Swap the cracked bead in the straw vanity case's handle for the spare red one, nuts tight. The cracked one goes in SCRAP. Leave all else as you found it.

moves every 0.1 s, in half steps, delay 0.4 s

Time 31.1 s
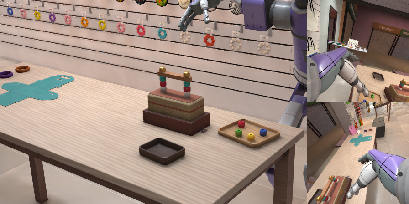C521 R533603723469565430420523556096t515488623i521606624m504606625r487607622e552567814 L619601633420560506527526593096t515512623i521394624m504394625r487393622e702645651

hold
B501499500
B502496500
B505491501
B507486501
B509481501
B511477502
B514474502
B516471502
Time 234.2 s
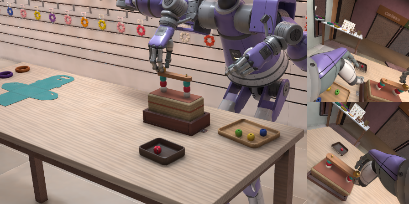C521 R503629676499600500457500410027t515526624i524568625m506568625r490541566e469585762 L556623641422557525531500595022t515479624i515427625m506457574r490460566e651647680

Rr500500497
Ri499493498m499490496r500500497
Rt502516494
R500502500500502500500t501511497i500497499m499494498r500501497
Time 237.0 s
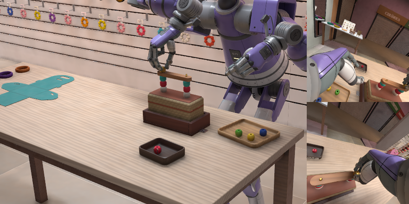C521 R503628675500600499403500477011t514535623i524558624m506563625r490542558e485579744 L556623641422557525531500595022t515479624i515427625m506457574r490460566e651647680

Rt502504499i500499500
R500500500500500500500m500496499r500500501
Rt501504499
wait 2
Rt500504499
R501504502t500502500m500498500
R503506501502500499500t501500500i500501500m500501500
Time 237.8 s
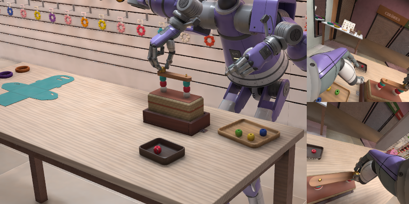C521 R502628676499600499403499478012t516534624i523560625m506562625r490541562e485578744 L556623641422557525531500595022t515479624i515427625m506457574r490460566e651647680

R503508501t500499500
Rt500498500i500502500m500502500
Rt500497500i500502500m500502500
R501506502t500496500i500504500m500504501
hold
Rt500499500i500501500m500501500
R500500500502488499500t500497500i500504500m500503500r500500501
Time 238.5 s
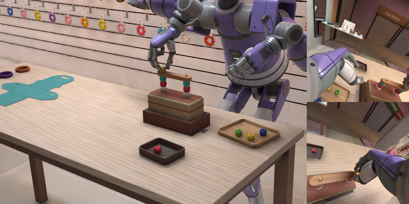C521 R503629676499600500403499478017t516532624i524562625m506564625r490541562e485579744 L556623641422557525531500595022t515479624i515427625m506457574r490460566e651647680

R500500500502468499500t500496500i500505500r500499503
R498498501499442498500t499496500m500502500r500499503
R499498503499420498500i500501500r500499503e448510557
R499498503500410500500
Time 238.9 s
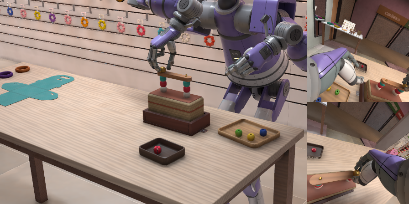C521 R503629676499600500403499477022t516529624i524565625m506567625r490541562e485579744 L556623641422557525531500595022t515479624i515427625m506457574r490460566e651647680

R498498501500406500500i500501500e449522563
R498500501499406498500t500505500i500496500m500494500
R498502501499406498500t500510500i500490500m500489500
R498504501499430498500i500490500m500493500
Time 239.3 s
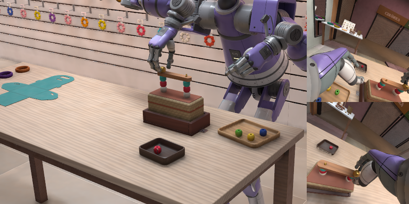C521 R503629676500600501430500429029t515525624i524569625m506569625r490540566e475581755 L556623641422557525531500595022t515479624i515427625m506457574r490460566e651647680

R500502500499464498500t500503500i500496500m500501499
R502502499500488500500t500502499m500497499
Rt500510496i499496498m500492497r500501498
Rt501514496i499495498m499490497r500500497
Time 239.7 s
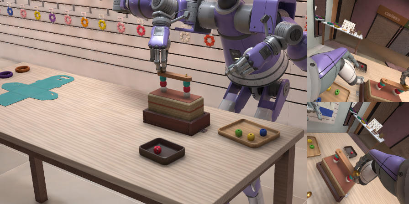C521 R502629676500600500485500401016t515532624i524562625m506563626r490540566e467588765 L556623641422557525531500595022t515479624i515427625m506457574r490460566e651647680

Rt501513496
Ri499496499r500500497
R500502500500512500500t502515495i499495499m500490496r500500497e505486497
R500502500500530500500t502517494i499494498m500489495
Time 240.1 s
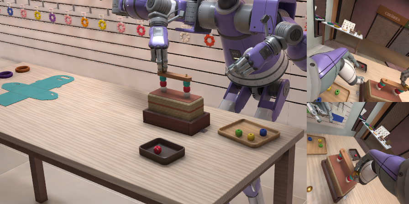C521 R502629676500600500491500400014t515533624i524561624m506563625r490540564e467589765 L556623641422557525531500595022t515479624i515427625m506457574r490460566e651647680

R500502500500544500500t502516494r500501497
R500502500500552500500t502510497i499498499m500491497
R500502500500558500500t502504499i500501500m500494498
R498504501500558500500t503503499r500501500
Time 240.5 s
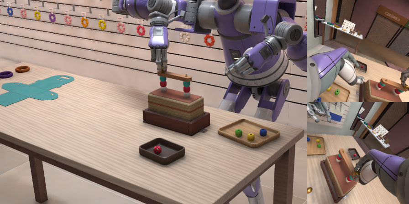C521 R503629676500600500481500402013t515534623i523560624m506563625r490540561e468587765 L556623641422557525531500595022t515479624i515427625m506457574r490460566e651647680

R500504500500544500500t504503499r500500502
hold
hold
R499502503502502499500r500500501
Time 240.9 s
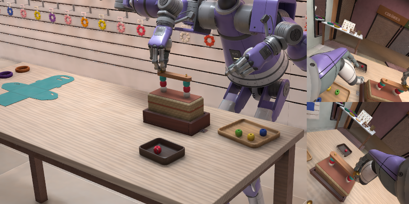C521 R503629676500600500445500417014t513533623i524560624m506563625r490541558e472583759 L556623641422557525531500595022t515479624i515427625m506457574r490460566e651647680

hold
Rr500500501
R501504502500510500500e508490494
R501504502500526500500
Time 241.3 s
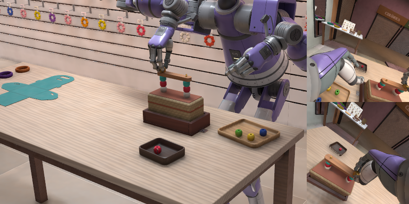C521 R503629676500600500437500422014t515533623i524561624m506563625r490541561e473583757 L556623641422557525531500595022t515479624i515427625m506457574r490460566e651647680

R503504501503538501500
R503504501503546501500
R500504500500548500500
R501504502500548500500
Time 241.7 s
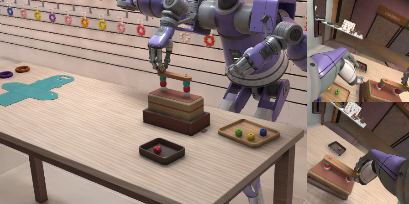C521 R503629676500600500431500427014t515533623i524561624m506563625r490541561e475581756 L556623641422557525531500595022t515479624i515427625m506457574r490460566e651647680

R503504501502550499500e532494466
R503504501502550499500
R503504501500536500500
R503504501500518500500
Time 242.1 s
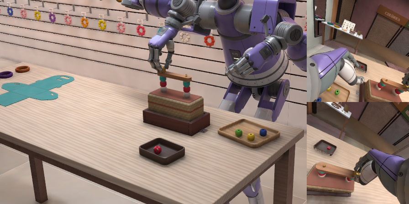C521 R502629676500600500411500454014t515533623i524561624m506563625r490541561e480580749 L556623641422557525531500595022t515479624i515427625m506457574r490460566e651647680

hold
Rt502506499i499499500
R500500500
Rt503508498i499497499m500492497r500500499
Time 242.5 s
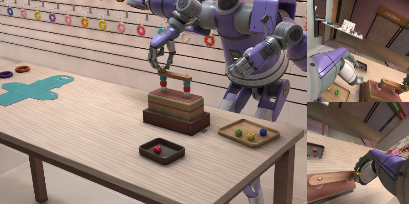C521 R503629676500600500403500478014t515533623i524561624m506563625r490541561e485579744 L556623641422557525531500595022t515479624i515427625m506457574r490460566e651647680

Rr500500498
hold
hold
R500500500t502508498
hold
